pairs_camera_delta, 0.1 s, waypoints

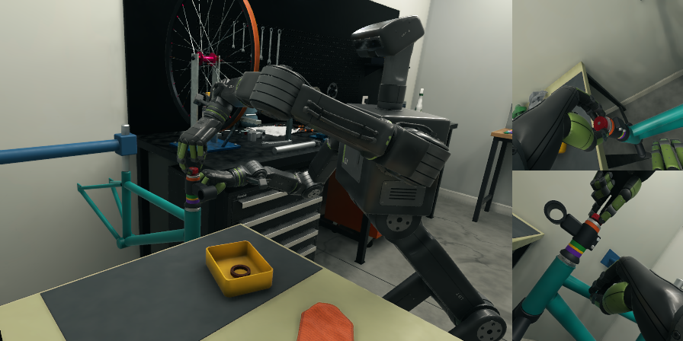R -181 90 1053, -65 74 -18, -55 -62 -56, 0, tips 14 41 124, 21 51 126, 4 50 125, -12 51 122, -28 53 109. L -169 -7 933, -7 95 29, 65 -17 74, 19, tips 16 -29 124, 24 -62 126, 6 -64 125, -10 -40 59, -21 -40 54. Base. Camera 414, 6 -96 -28

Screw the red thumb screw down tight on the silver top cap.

R: position x=+0 y=+0 z=+0 rotation rx=+0.3 ry=+0.4 rz=-0.4 thumb thumb_x=+0 thumb_y=+2 thumb_z=-1 index index_x=-1 index_y=-3 index_z=-1 middle middle_x=+0 middle_y=-1 middle_z=+0 ring ring_x=+0 ring_y=+0 ring_z=+0 little little_x=+0 little_y=+1 little_z=+0 | L: position x=+1 y=+0 z=-1 rotation rx=-2.3 ry=+26.8 rz=+7.8 grip=-16 thumb thumb_x=+1 thumb_y=-21 thumb_z=-8 index index_x=-2 index_y=+10 index_z=-4 middle middle_x=+0 middle_y=+10 middle_z=-4 ring ring_x=+0 ring_y=-1 ring_z=-1 little little_x=+0 little_y=-1 little_z=-2 | base forward=+0 left=+0 turn_left=+0.0
